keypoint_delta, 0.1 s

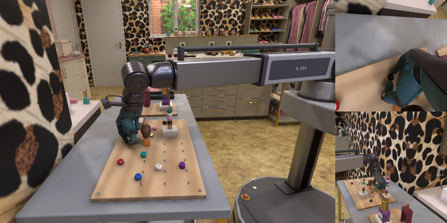R -130 317 548, 16 96 -22, -55 27 79, 6, tips 17 29 104, 18 63 103, 6 37 87, -9 31 79, -18 32 70. Base. Camera 316, -1 35 94, 100 2 0

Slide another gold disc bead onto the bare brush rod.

R500505499498501503503498496t500503500i500497501m500500499r500500499l500500501 B500500500
